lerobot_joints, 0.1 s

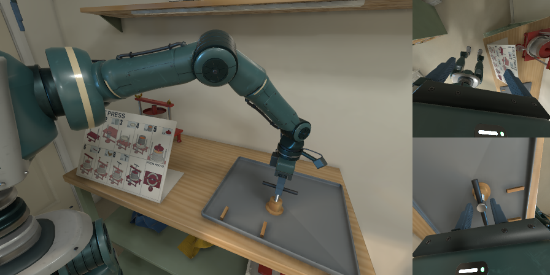R joints 66 139 -139 63 -31 51 46, -240 -673 107, 1 0 -100, -45 89 0, 40. L joints 150 -15 -131 45 -14 104 -134, 411 -66 553, 0 0 -100, 0 -100 0, 110. Torso joints 492. Base. Camera -474 -191 522, 71 -54 -45, -59 -81 2
{"right_j1.pos": 66.5, "right_j2.pos": 138.7, "right_j3.pos": -138.8, "right_j4.pos": 63.3, "right_j5.pos": -31.4, "right_j6.pos": 50.5, "right_j7.pos": 46.4, "right_grip.pos": 36, "left_j1.pos": 150.0, "left_j2.pos": -14.6, "left_j3.pos": -130.5, "left_j4.pos": 44.7, "left_j5.pos": -14.2, "left_j6.pos": 104.5, "left_j7.pos": -134.0, "left_grip.pos": 100, "t1.pos": 492.1, "forward.pos": 0.0, "left.pos": 0.0, "turn_left.pos": 0.0}

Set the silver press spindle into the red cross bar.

{"right_j1.pos": 69.9, "right_j2.pos": 137.2, "right_j3.pos": -142.0, "right_j4.pos": 61.9, "right_j5.pos": -31.9, "right_j6.pos": 48.4, "right_j7.pos": 47.2, "right_grip.pos": 36, "left_j1.pos": 150.0, "left_j2.pos": -14.6, "left_j3.pos": -130.5, "left_j4.pos": 44.7, "left_j5.pos": -14.3, "left_j6.pos": 104.5, "left_j7.pos": -134.0, "left_grip.pos": 100, "t1.pos": 492.2, "forward.pos": 0.0, "left.pos": 0.0, "turn_left.pos": 0.0}
